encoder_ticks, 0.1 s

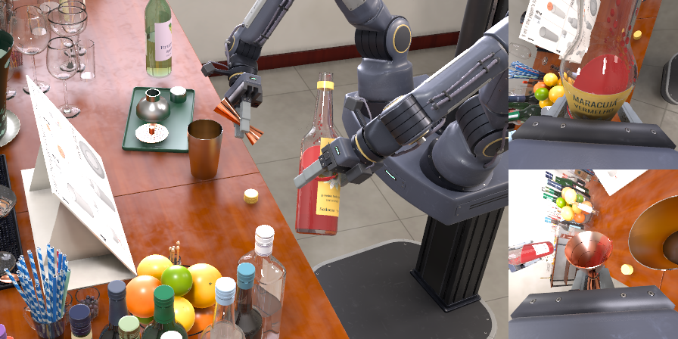R joints -17 40 -41 115 -90 -68 -82, 489 -113 167, 39 82 -42, 17 -52 -84, 18. L joints -10 11 -22 100 22 45 -120, 517 249 291, 48 -40 -78, -87 -9 -49, 78. Torso joints 483. Base. Camera 1232 1271 1294, -39 -68 -62, -89 45 6
1855,2504,1579,3353,1021,1270,1109,18,1940,2169,1794,3183,2300,2558,681,78,483,0,0,2048

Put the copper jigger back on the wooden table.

1757,2457,1547,3395,1068,1428,979,13,1938,2165,1794,3184,2298,2559,683,68,484,0,0,2048
